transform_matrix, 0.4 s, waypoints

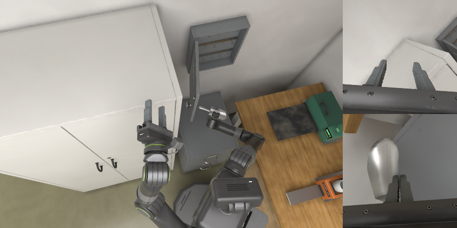R 300 -573 197, 2 -56 -83, -15 82 -56, 3. L 459 -88 1198, 54 -83 -8, -57 -30 -76, 50. Camera 267 154 1938, 17 -31 -93, -86 -51 1
right matrix: -0.989 -0.146 0.018 0.300 -0.130 0.817 -0.562 -0.573 0.067 -0.558 -0.827 0.197; gripper: 0.003
left matrix: -0.613 -0.573 0.544 0.459 -0.464 -0.296 -0.835 -0.088 0.639 -0.764 -0.084 1.198; gripper: 0.050

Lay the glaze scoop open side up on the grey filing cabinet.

right matrix: -0.962 -0.260 0.086 0.311 -0.274 0.907 -0.321 -0.533 0.006 -0.332 -0.943 0.137; gripper: 0.000
left matrix: -0.613 -0.573 0.544 0.459 -0.463 -0.297 -0.835 -0.088 0.640 -0.764 -0.083 1.193
